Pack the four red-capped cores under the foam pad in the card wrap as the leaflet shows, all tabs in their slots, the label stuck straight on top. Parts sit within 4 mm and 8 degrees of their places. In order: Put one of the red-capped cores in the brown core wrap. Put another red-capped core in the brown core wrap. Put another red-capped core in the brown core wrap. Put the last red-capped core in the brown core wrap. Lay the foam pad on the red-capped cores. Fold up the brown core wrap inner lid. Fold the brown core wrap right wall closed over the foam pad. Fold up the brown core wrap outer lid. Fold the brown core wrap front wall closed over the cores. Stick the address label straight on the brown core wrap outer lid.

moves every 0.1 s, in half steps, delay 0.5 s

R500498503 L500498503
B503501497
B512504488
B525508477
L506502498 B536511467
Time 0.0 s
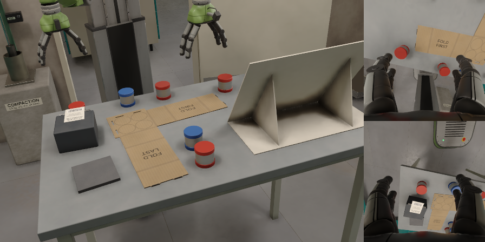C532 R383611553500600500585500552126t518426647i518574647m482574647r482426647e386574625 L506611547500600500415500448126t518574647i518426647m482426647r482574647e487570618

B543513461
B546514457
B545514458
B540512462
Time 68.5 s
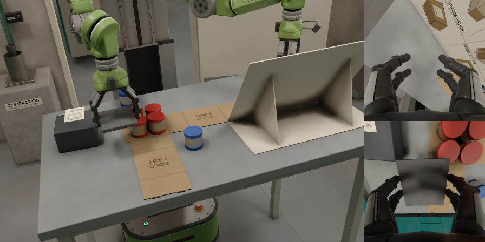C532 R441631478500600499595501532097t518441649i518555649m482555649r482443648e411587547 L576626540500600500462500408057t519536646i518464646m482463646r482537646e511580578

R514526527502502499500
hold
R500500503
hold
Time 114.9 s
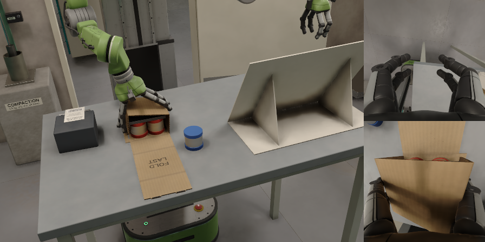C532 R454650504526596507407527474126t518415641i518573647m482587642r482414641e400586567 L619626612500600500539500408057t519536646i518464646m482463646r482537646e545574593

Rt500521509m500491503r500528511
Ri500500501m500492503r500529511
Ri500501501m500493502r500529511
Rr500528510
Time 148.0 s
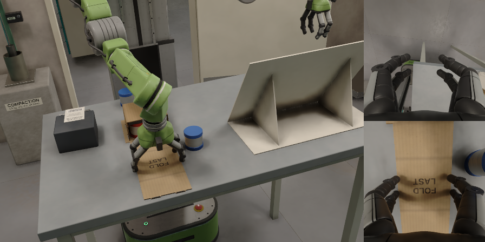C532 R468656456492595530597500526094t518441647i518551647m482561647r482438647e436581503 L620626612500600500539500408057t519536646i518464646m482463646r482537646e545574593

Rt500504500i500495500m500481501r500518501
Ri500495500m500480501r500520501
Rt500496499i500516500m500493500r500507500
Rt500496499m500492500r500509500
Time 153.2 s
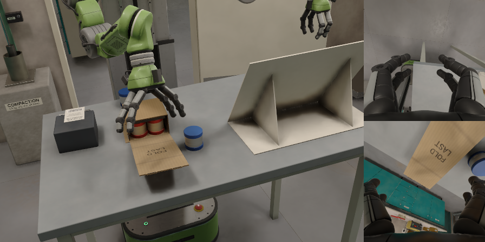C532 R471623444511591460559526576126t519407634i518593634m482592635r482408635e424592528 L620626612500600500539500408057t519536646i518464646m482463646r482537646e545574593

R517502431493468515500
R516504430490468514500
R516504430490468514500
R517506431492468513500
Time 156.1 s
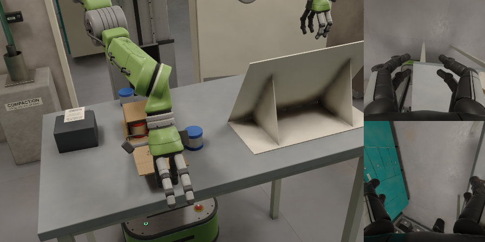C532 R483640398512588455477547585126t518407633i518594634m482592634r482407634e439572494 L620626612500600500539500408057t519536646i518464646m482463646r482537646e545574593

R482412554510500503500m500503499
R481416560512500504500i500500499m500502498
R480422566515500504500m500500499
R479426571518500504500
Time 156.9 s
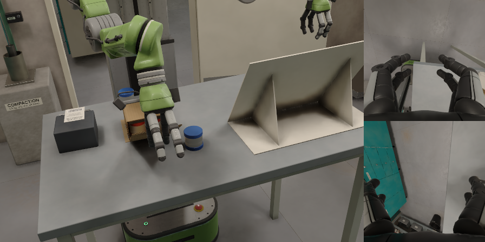C532 R479618415511591460477542588126t518407633i518593635m482594634r482407634e435579505 L620626612500600500539500408057t519536646i518464646m482463646r482537646e545574593

R473462593514500502500
R474470595515500504500i500501500e477474551
R474478597513500505500e471464563
R470488600511500505500i500502500e462464574
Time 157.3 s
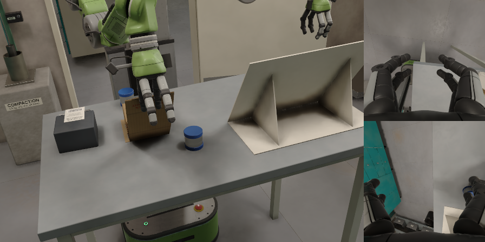C532 R474603432508595470475531592126t518407633i518592634m482593634r482407634e433577512 L620626612500600500539500408057t519536646i518464646m482463646r482537646e545574593

R470496600510500503500i500502499e457470577
R472502601508500501500i500501499e456484576
R472512601e455500574
R472526596506500501500e451508572
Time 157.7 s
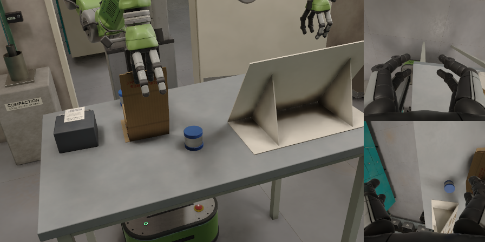C532 R469596452506597478475523594126t518407633i518592635m482593634r482407634e427574523 L620626612500600500539500408057t519536646i518464646m482463646r482537646e545573593

R473538593507500503500e448506569
R475548586510500503500
R476558581511500502500
R478570572511502502500m500501499
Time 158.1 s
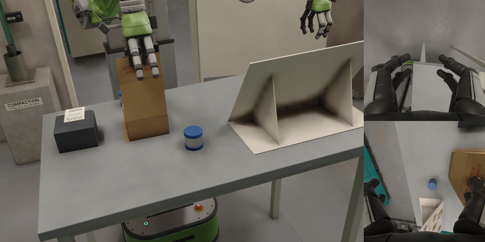C532 R463596473505598482474519595126t518407633i518593635m482593635r482407634e418571540 L620626612500600500539500408057t519536646i518464646m482463646r482537646e545573593

R480578566512500504500
R483584556512500504500i500502499
R486588546511500502500
R488592538508500501500i500501499
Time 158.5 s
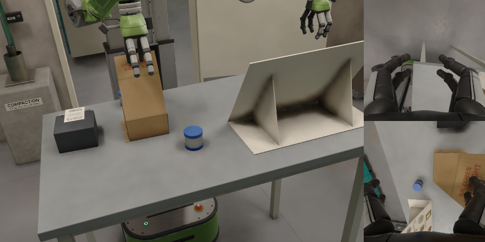C532 R459602489504599485474516595126t518407633i518593634m482592635r482407634e410573550 L620626612500600500539500408057t519536646i518464646m482463646r482537646e545573593

R489590530503500500500
R492580520493500497500i500499500
R494568512487500495500
R497554500478500493500
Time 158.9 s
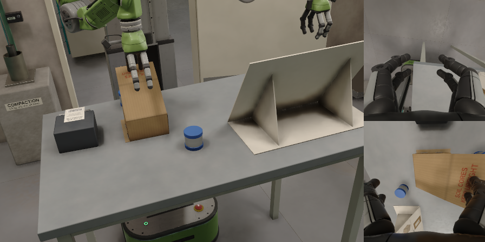C532 R455618503502600492474508596126t518407633i518593634m482593634r482407634e401580558 L619626612500600500539500408057t519536646i518464646m482463646r482537646e545573593

R499544491475500493500
R500530490487500495500m500499501
R500520493502500499500
R501518492511498502500
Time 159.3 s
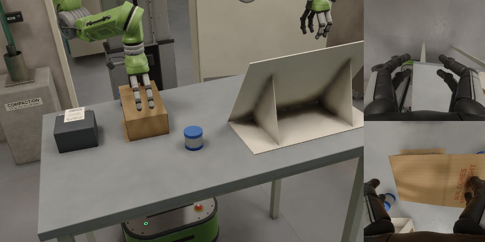C532 R453639510501600493474507596126t518407633i518593634m482593634r482407634e393588564 L620626612500600500539500408057t519536646i518464646m482463646r482537646e545573593

R501518492512500504500
R500512493507500503500
Rm500498501
R499500498499500498500
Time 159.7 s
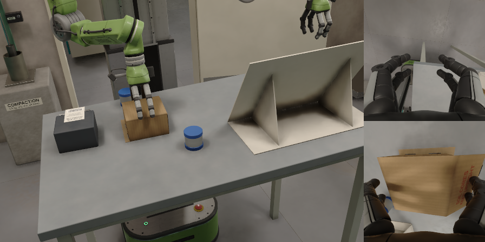C532 R453646509504598483475518595126t518407633i518593634m482594634r482407634e389589566 L619626612500600500539500408057t519536646i518464646m482463646r482537646e545573593

hold
Ri500500501m500498501
Rt500501501m500499501r500502501
R499498496494500499500t500503503i500499501r500504503
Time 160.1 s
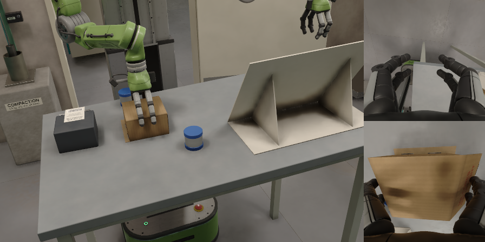C532 R454650508502600491474509596126t518407633i518593634m482594634r482407634e394590564 L620626612500600500539500408057t519536646i518464646m482463646r482537646e545573593

R500496493490500497500i500501499
R500496493489500495500t500503503i500501499m500499500r500504503
R498498494490500497500t500504503m500499500r500505503
R499498496489500498500t500504503m500499500
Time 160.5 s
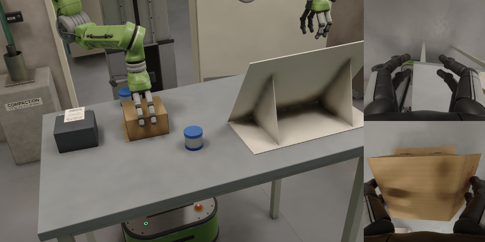C532 R454650508502600491475509596126t518407633i518594634m482593634r482407634e394590564 L619626612500600500539500408057t519536646i518464646m482463646r482537646e545573593

R501498494489500498500t500502501i500495503m500495503r500506503
Rt500503501i500492505m500492505r500508504
Rt500504502i500491506m500491506r500509505
R498500497i500492505m500491505r500507504
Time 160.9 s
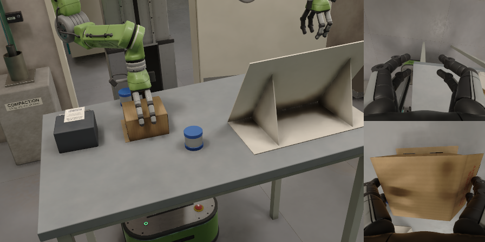C532 R454649507504599487475514596126t518411637i518596633m482595633r482411637e392590565 L620626612500600500539500408057t519536646i518464646m482463646r482537646e545573593

hold
hold
hold
Ri500495503m500495504
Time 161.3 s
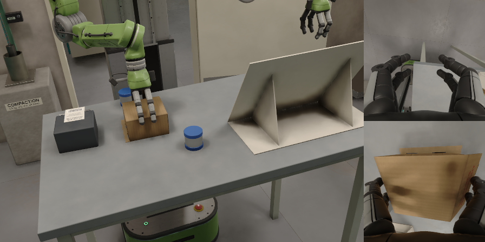C532 R454649507505598482475518595126t518415639i518593634m482593634r482416640e391590565 L619626612500600500539500408057t519536646i518464646m482463646r482537646e545573593

Rt500503502i500492505m500492505r500507503
Rt500507505i500488508m500489508r500508505
Rt500509505m500489507
Rt500508505i500487508m500488508r500508505
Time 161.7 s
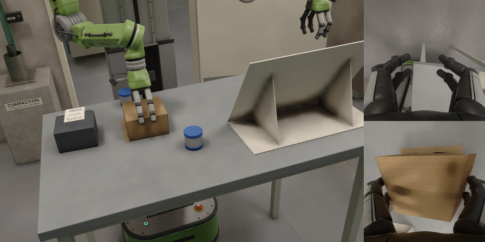C532 R454648507505598482475519595126t518417641i518590637m482589636r482417641e390590565 L620626612500600500539500408057t519536646i518464646m482463646r482537646e545573593

Rm500489506
Rt500506503i500490505m500490505r500508504
Ri500491504m500491504r500508504
Rt500506503i500491504m500491504r500509504
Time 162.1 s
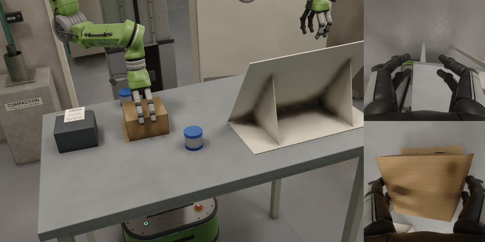C532 R454648506505598481475519595126t518418642i518587639m482587639r482418642e390590565 L619626612500600500539500408057t519536646i518464646m482463646r482537646e545573593

Rt500508503i500490504m500490504r500510504
R497502500503500500500i500489504m500489504r500511504
R497502500506500501500t500509504i500488505m500488505r500512505
R497500500507500503500t500510504i500487505m500487505r500512505
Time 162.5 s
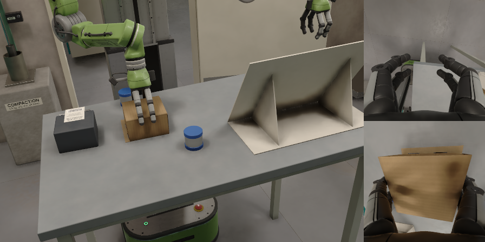C532 R454648506505598481475520595126t518422645i518579645m482579644r482421644e390590566 L619626612500600500539500408057t519536646i518464646m482463646r482537646e545573593

R497500500507500503500i500487505m500486505r500513505
R497502500506500501500t500511504i500489504r500513505
R498504497i500489504m500489504r500514505
R498504497t500512504
Rr500515506
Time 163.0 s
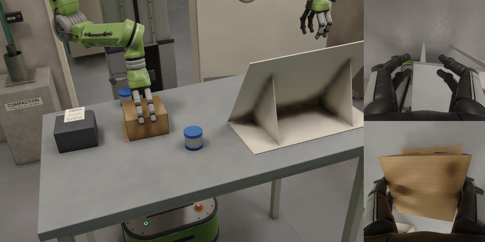C532 R454648506505598482475518595126t518423645i518576646m482577646r482422645e391590565 L619626612500600500539500408057t519536646i518464646m482463646r482537646e545573593

Rr500516506
Rt500512504m500489504
Rt500511504i500490503m500490504r500515505
Rt500521506i500472506m500472506r500531507
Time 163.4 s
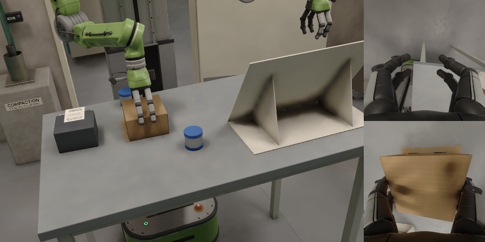C532 R455647506505599484475516595126t518423645i518575646m482574646r482422645e392590565 L619626612500600500539500408057t519536646i518464646m482463646r482537646e545573593

Rt500536507i500449505m500448505r500554506
Rt500549506i500432500m500431500r500571501
R498506497t500549505i500436499m500436499
Ri500439499m500438499r500570500
Rt500548505
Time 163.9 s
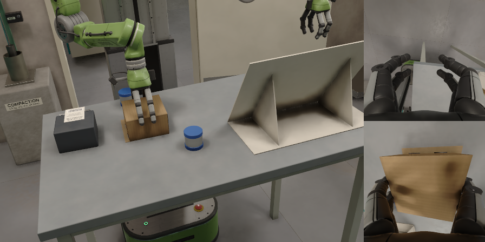C532 R455647506505599484475517595126t518424646i518573646m482574646r482424646e393590565 L619626612500600500539500408057t519536646i518464646m482463646r482537646e545573593

hold
hold
R498510497500500500500
R498512497497500500500
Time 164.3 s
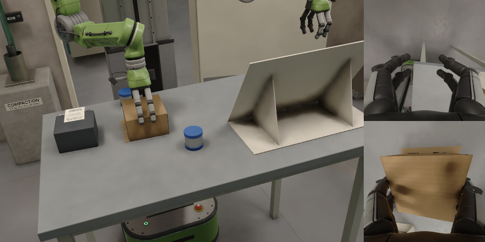C532 R454647506504599484475517595126t519425646i518568647m482568647r482426646e392590565 L619626612500600500539499408057t519536646i518464646m482463646r482537646e545573593

R499514498494500499500
R497518500492500499500
R497520500490500497500i500436499m500435499
R497522500488500496500
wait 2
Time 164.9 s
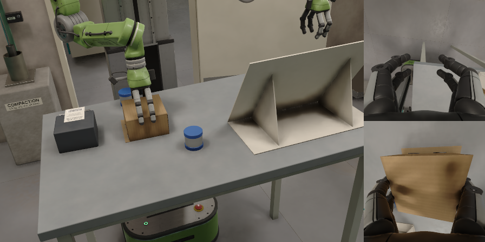C532 R454647506505598483475517595126t519425646i518569647m482569647r482426646e392590565 L619626612500600500539500408057t519536646i518464646m482463646r482537646e545573593

hold
R497516500494500499500
R497512500
R497508500497500500500
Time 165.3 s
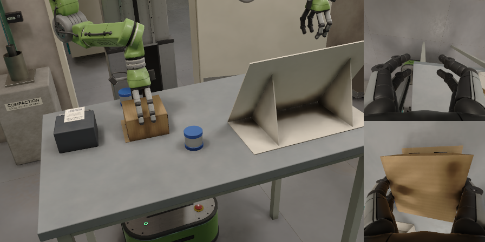C532 R455647506506598481475520595126t519425646i518569647m482570647r482426646e391590565 L619626612500600500539500408057t519536646i518464646m482463646r482537646e545573593

R497506500500500500500
hold
R497506500
hold
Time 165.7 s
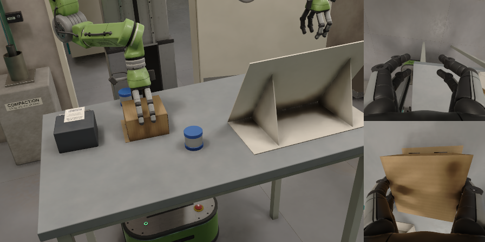C532 R455647506505598481475520595126t519425646i518569647m482569647r482426646e391590565 L619626612500600500539500408057t519536646i518464646m482463646r482537646e545573593

hold
Rt500497500i500499502m500499502r500506503
Rt500496499r500499501
Rt500495499i500497503m500497503
Rt500500501i500496503m500496503r500506503
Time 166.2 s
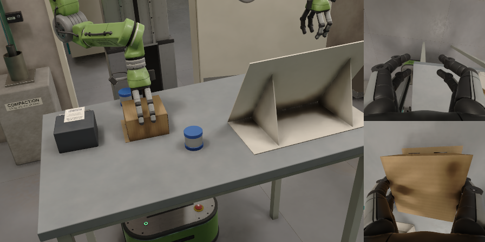C532 R455647506505598481475519595126t519425646i518569647m482569647r482426646e391590565 L619626612500600500539500408057t519536646i518464646m482463646r482537646e545573593

Rt500506503i500496503r500512505
Rt500512504i500496502
hold
Rt500506502i500499500m500498500
Rt500507502i500502498m500501499
Rt500509503i500503498m500502498
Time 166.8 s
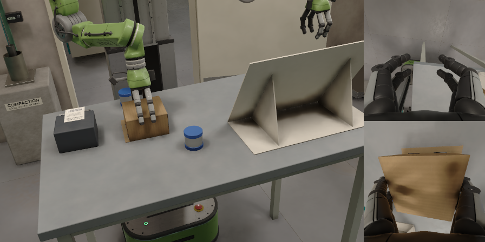C532 R454648506505598481475520595126t518417644i518573648m482574648r482419644e390590566 L619626612500600500539500408057t519536646i518464646m482463646r482537646e545573593

Rt500511503i500501498m500500499
Rt500511503i500497500m500496500
Rt500511504i500491503m500490503
R496504505500500500500
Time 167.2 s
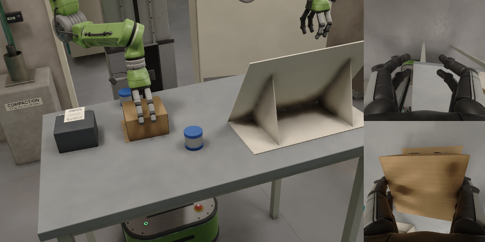C532 R454648506505598481475520595126t518421645i518576646m482576646r482421645e391590566 L619626612500600500539500408057t519536646i518464646m482463646r482537646e545573593

R496506505497500500500
R496508505494500499500t500496499i500494504m500494504
R496510505494500499500t500495499i500492505m500492505
Rt500495499
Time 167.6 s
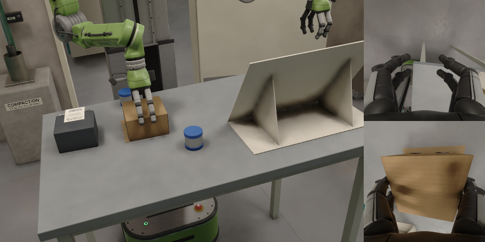C532 R455648505506598480475521595126t519426646i518578644m482577645r482424646e391590566 L620626612500600500539500408057t519536646i518464646m482463646r482537646e545573593

Ri500489505m500491505
Rt500504502i500486505m500489505
Rt500508503i500485505m500487505
Rt500498499i500507497m500506497r500499500
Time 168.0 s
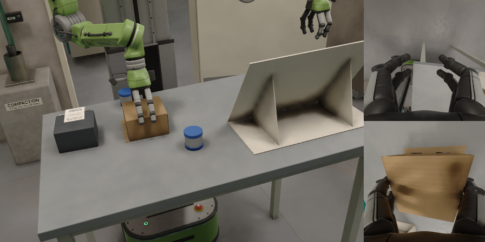C532 R455648505506597477475524594126t519423645i518576646m482575646r482423646e389589566 L619626612500600500539500408057t519536646i518464646m482463646r482537646e545573593

Rt500489492i500516492m500513493r500499499
Rt500486491i500520490m500519490
Rt500490493i500519488m500518489
Rt500499500i500502499m500503499r500502501
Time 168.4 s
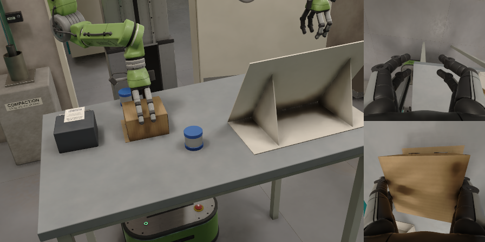C532 R454648506506597477475524594126t519418644i518572648m482574648r482419644e388589566 L619626612500600500539500408057t519536646i518464646m482463646r482537646e545573593

Rt500503503i500493504m500493504
Rt500504503i500496503m500489507r500501501
Rm500492505
Ri500502499r500504503
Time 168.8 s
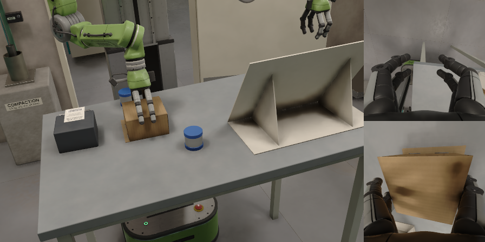C532 R454649506506597477475524594126t519407637i518588640m482588640r482418643e388590566 L620626612500600500539500408057t519536646i518464646m482463646r482537646e545573593

Ri500501499m500497501r500505503
Ri500499500r500507504
Rm500498500r500508504
Rm500497501r500508503
